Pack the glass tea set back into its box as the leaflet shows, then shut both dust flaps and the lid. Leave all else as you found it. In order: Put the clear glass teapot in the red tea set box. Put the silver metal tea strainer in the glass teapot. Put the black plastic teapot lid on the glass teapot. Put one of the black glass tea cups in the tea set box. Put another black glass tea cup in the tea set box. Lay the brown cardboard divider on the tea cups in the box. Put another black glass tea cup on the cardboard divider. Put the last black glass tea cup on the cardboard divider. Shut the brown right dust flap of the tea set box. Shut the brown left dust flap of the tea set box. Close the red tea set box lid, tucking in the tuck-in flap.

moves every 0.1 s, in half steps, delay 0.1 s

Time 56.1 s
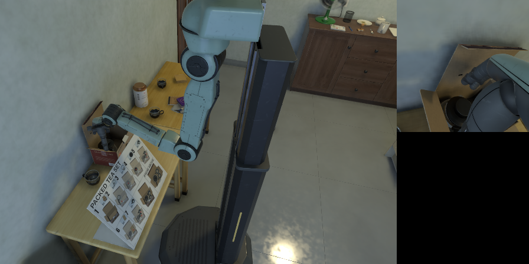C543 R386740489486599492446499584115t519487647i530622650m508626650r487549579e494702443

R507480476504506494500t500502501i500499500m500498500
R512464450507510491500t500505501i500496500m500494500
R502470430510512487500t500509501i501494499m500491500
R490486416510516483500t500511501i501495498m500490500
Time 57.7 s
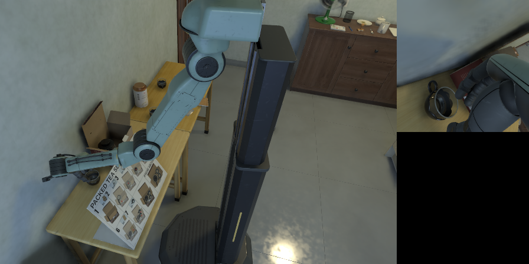C543 R375764454525596510480495598038t520525649i531582650m508582650r487549579e455689431

Rt500502499
Rt500500499i500499500m500499500
Rt500502500i500499500
R499504498t500505499i500498499m500498499
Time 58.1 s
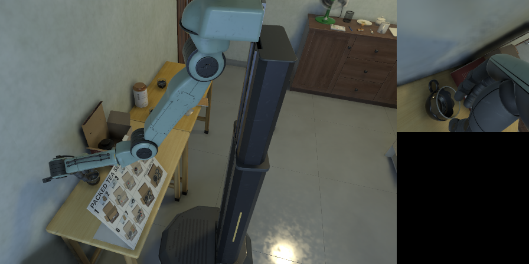C543 R375765454526596511480495598030t520530648i531579650m508579650r487549579e452688431

R500520500t500501500i500499500m501500500
R500538500t500501500i500499500m500499500
R500546500t500505500i499497500m500498500r500500498
R498546501t500501500i500501500m500501500r500500501
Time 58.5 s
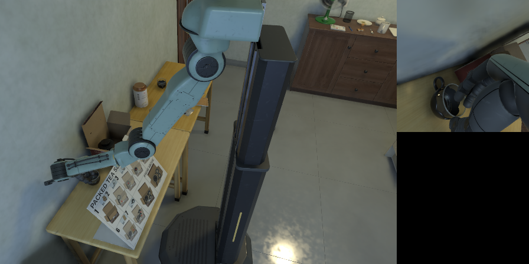C543 R375771454526596511480495598026t520533648i531578650m508578650r487549579e450686431

R500538500m500501500r500500501
R500528500i500502500
R500514500
hold
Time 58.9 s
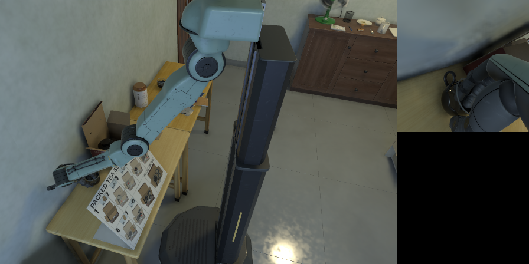C543 R375779454526596511480495598025t520534648i531579650m508579650r487549580e445682430

hold
Ri500499500m500499500
Rt500504500i500496500m500496500
Rm500496500
Ri500496500m500496500
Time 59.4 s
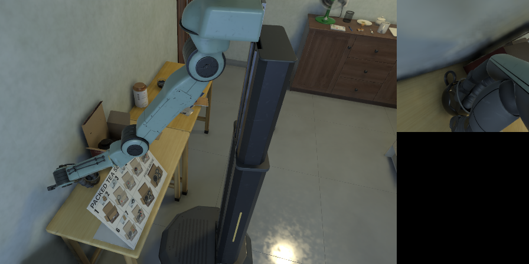C543 R375779454526596510480495598023t520535648i530577650m508577650r487549580e445682430

Rt500503500i500496500m500495500
Ri500496500
Rt500503500i500496500m500495500
Rt500503500i500495500m500495500
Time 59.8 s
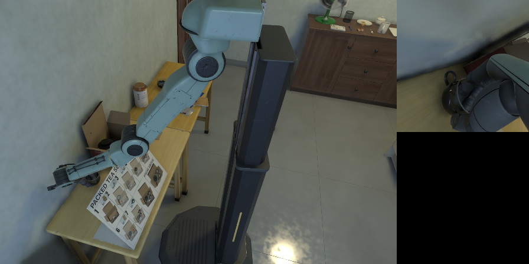C543 R375779454526596510480495598013t520539648i530572650m508571650r487549580e445682430

Ri500495500m500495500
Rt500503500i500495500m500495500
Rt500503501i500495500m500495500
Rt500499500i500497500m500499500
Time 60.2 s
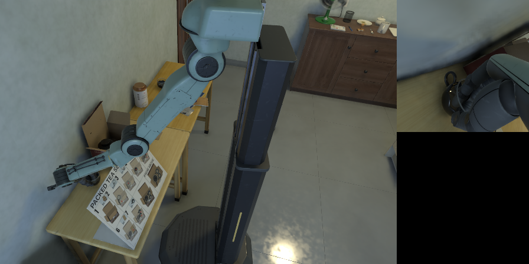C543 R375779454526596511480495598005t520542648i531566650m508566650r487549580e445682430

Rt500509497i499496498m500497497r500500498
Rt502519493i498493496m499492495r500500496
Rt503526490i498490495m499489494
Rt503524491r500500496
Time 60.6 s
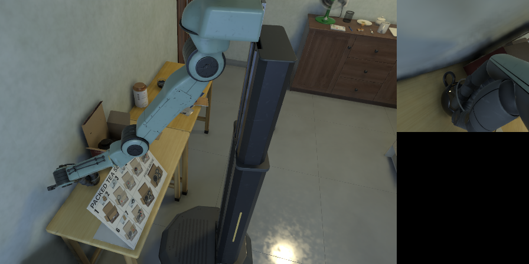C543 R375779454526596510480495598001t520544648i530564649m508564649r487549578e445682430

Rt502517494i499493497m499491496r500500497
Rt501515494r500500497
Rr500501497
R500496500i498493498r500501497
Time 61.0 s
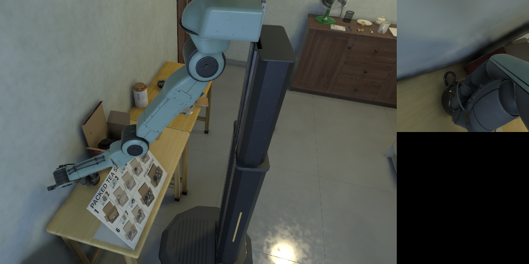C543 R375779454526596511480495598001t520544648i531564649m508564649r487549573e445682430

R499476498
R501452497r500501497
R504440494500496500500t502517494i498492497r500501497
R507436491501490497500t502520493i498491496m499489495
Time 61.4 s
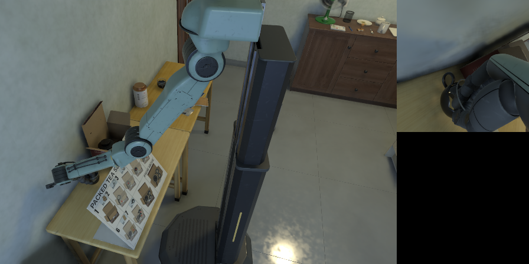C543 R375774454526596510480495598001t520544647i530564650m508564649r487550570e449685431

R508434488501486497500t503522492i498490496m499488494r500501499
R511430489502484499500t503523491
R516428491502480499500i498490496
R519426493502478499500
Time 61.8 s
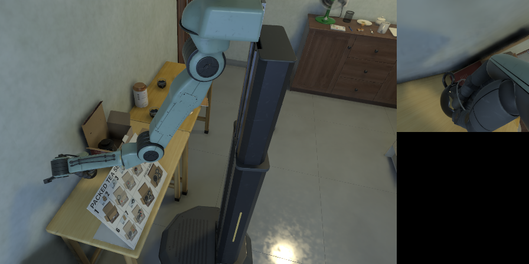C543 R377759452525596513471494595000t520545648i530563649m508564650r486551568e459691431

R521424504502476499500
R523424521501474497500
R526426537501472497500
R530430559502466499500
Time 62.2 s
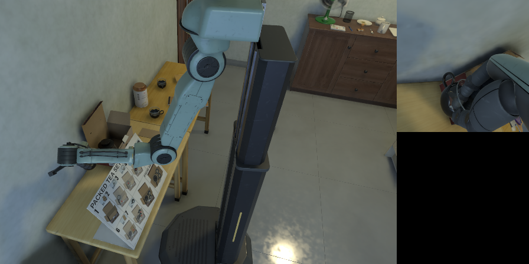C543 R381742453522596518454494588000t520545648i530563649m508564650r486551568e471696433

R536440578502462499500
R543460593504462499500
R546480600504462500500
R540500596503462501500
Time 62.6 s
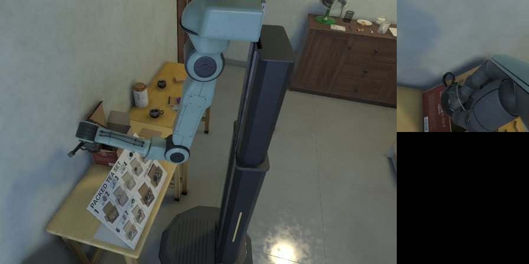C543 R389729470516596525431493572000t520545648i530563649m508564650r486551568e485701439

R533514593503464501500
R524524594503466503500
R515530593503468503500
R511534592503468503500
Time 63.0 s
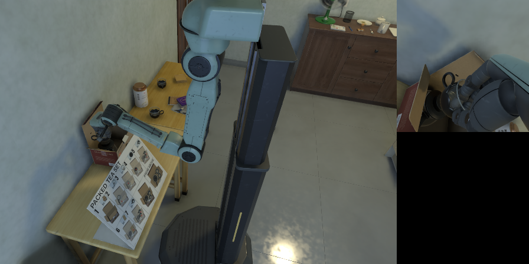C543 R395731491508595529414492550000t520545648i530563649m508564650r486551568e498702441

R507538592503466503500
R504540591503468503500
R504538587503470501500
R506532575503472501500
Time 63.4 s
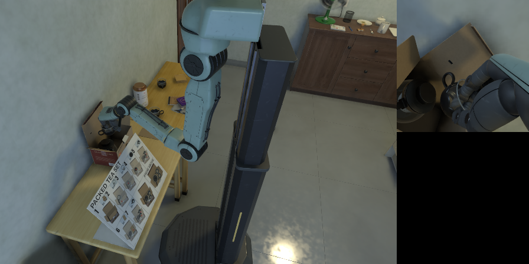C543 R397739511499595531404491526000t520545648i530563649m508564650r486551568e498702444

R505522556501480502500
R501514536501488502500
R500506515
hold
